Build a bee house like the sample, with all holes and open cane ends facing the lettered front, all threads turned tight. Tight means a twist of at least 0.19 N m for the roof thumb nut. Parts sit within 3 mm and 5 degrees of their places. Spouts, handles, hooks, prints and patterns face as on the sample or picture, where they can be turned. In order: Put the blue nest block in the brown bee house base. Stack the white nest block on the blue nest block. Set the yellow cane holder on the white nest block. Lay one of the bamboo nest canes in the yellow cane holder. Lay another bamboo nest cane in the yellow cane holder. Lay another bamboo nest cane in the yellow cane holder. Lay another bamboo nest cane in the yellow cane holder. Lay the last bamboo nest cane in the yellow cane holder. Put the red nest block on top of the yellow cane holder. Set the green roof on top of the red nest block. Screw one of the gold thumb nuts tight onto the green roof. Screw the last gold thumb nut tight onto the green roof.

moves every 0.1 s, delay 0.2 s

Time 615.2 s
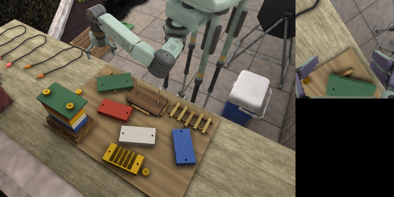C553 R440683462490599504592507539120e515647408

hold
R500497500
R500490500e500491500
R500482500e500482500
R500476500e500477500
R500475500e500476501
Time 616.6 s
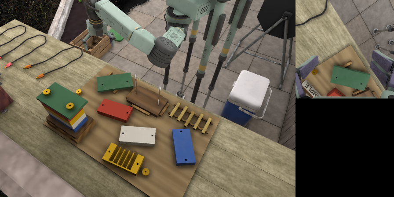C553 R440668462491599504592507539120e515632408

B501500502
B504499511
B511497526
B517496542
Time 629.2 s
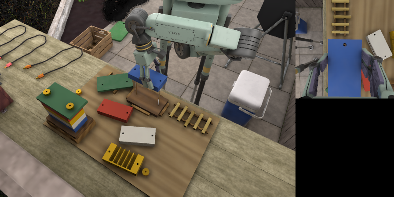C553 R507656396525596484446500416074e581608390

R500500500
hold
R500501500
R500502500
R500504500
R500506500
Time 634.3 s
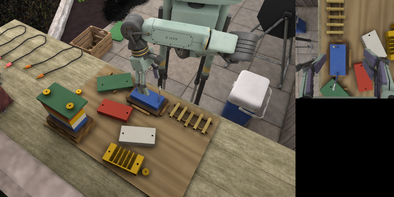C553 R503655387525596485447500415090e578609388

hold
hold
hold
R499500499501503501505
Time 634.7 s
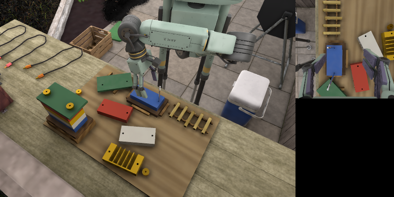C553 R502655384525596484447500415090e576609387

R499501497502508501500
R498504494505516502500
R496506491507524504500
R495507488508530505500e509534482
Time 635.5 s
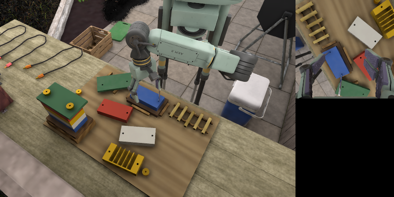C553 R500658379509599488411503454095e580623380

R496507485502537508500e516517500
R496507484500537508500e517515502
R497507484499536508500e516518501
R499507483498536509500e518516503
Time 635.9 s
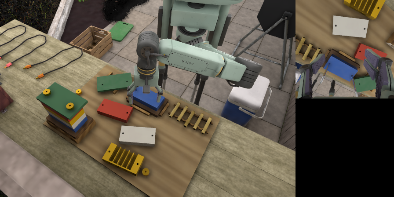C553 R498662372493599493400493507095e587630379

R501507480496537509500e517523501
R504510479494536509500
R505514480493536510500
R505517481492536510500
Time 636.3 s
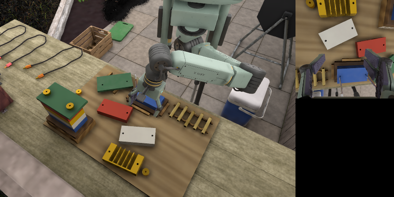C553 R498665365478597497419483556095e593638380

R505519483490536510500
R504522485489535510500
R504524485487534510500
R504525486487531510500
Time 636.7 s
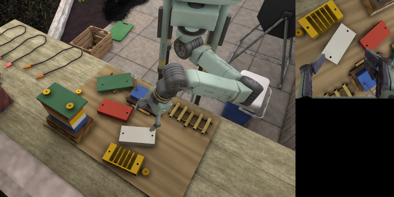C553 R500672357463593501461483590095e598656379

R503523489489526508500
R502518492492518506500
R501512496495510503500
R501506499497504501500
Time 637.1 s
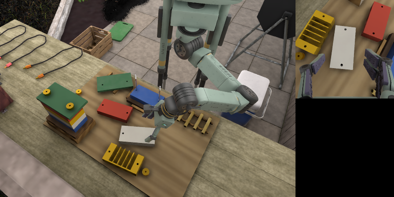C553 R501682352451587504503497600095e601673382

hold
R500500500500500500500
hold
R500500500
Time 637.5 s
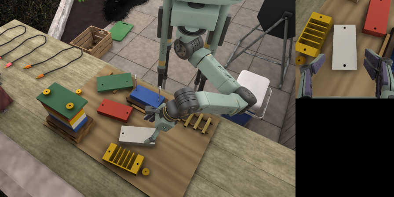C553 R501685351450586504509500600095e602677383

R500503500
R500507499
R500513499
R501518500
R501520500
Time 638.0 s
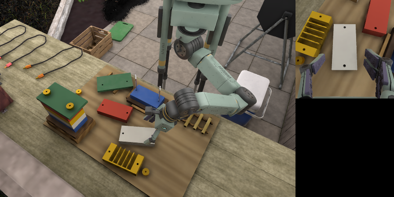C553 R501686351450587504509500600095e602678383

R500519500
R500513500
R500508500
hold
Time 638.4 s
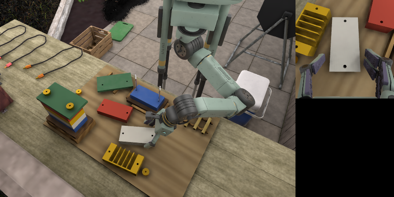C553 R501694351450586505509500600095e603683385

hold
hold
R500500500500500500460
R500500500500500500460
R500500500500500500460
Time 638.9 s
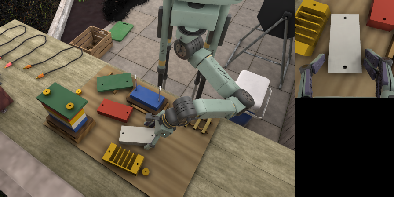C553 R501696351450586504509500600095e603684386

R500500500500500500460
R500500500500500500460
R500500500500500500460
R500500500500500500490
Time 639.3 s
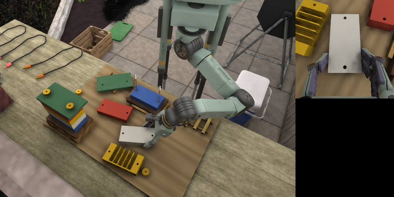C553 R501696351450586505509500600074e603684386

R500500500500500500490
R500500500500500500490
hold
hold
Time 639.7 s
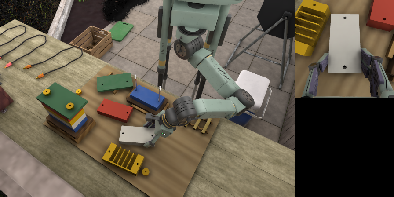C553 R501696351450586505509500600074e603684386

hold
R500495501
R501488503500501500500
R503476508500503500500e498491496
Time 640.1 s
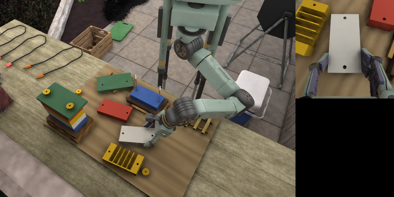C553 R502696351450587505509500600074e603684386

R504465514500504500500
R505456519500505500500
R507452524500507499500
R508452527500508500500
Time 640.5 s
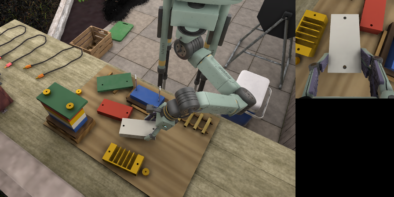C553 R503684355451587506513500599074e603680384

R509454530500509500500
R511456534500511500500e509464504
R512459537500512500500e511465507
R512467541500514501500e512471510
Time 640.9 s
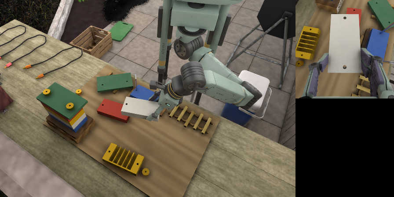C553 R506664367452587512525501597074e603668382

R510478543501515501500e510477510
R505490542501515500500e506487506
R500501538502513501500
R498507526502509501500
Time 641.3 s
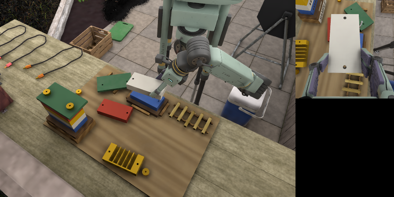C553 R511652384455587520544501590074e608655386

R498507514
R498504506501502500500
hold
hold
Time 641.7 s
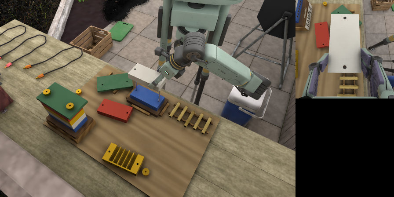C553 R510655394458587526553500585074e608656386

hold
R501500500
R500502500
R500504500
R500507500
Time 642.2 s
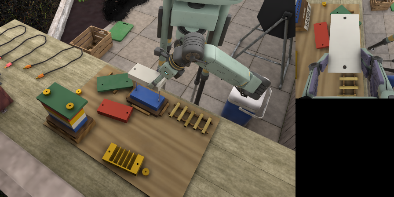C553 R510655394458587527554500584074e608656386

R500509500
R500510500
R500511500
R500511500
